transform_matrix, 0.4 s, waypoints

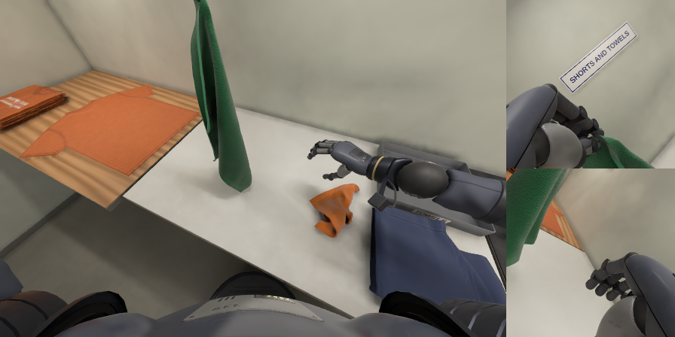R 449 -201 172, 37 32 -87, 67 56 49, 60, tips 15 9 124, 21 84 125, 4 84 125, -12 85 122, -27 87 109. L 518 90 532, 37 -43 -82, -53 63 -57, 0, tips 15 -47 123, 22 -57 127, 5 -47 122, -12 -47 121, -28 -49 109. Base. Head 0 52. Camera 126 0 567, 62 0 -78, 0 -100 0
right matrix: -0.647 0.666 0.372 0.449 0.763 0.560 0.323 -0.201 0.006 0.492 -0.870 0.172; gripper: 0.060; thumb: 0.015 0.009 0.124; index: 0.021 0.084 0.125; middle: 0.004 0.084 0.125; ring: -0.012 0.085 0.122; little: -0.027 0.087 0.109
left matrix: -0.766 -0.525 0.371 0.518 -0.643 0.632 -0.433 0.090 -0.007 -0.570 -0.822 0.532; gripper: 0.000; thumb: 0.015 -0.047 0.123; index: 0.022 -0.057 0.127; middle: 0.005 -0.047 0.122; ring: -0.012 -0.047 0.121; little: -0.028 -0.049 0.109
base: 0.000 0.000 0.000
head: 0.000 0.901

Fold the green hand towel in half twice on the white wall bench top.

right thumb: 0.015 0.010 0.124; index: 0.021 0.083 0.125
left matrix: -0.766 -0.526 0.370 0.518 -0.643 0.631 -0.433 0.089 -0.006 -0.570 -0.822 0.532; thumb: 0.020 -0.078 0.105; index: 0.019 -0.031 0.116; middle: 0.005 -0.045 0.121; ring: -0.012 -0.048 0.122
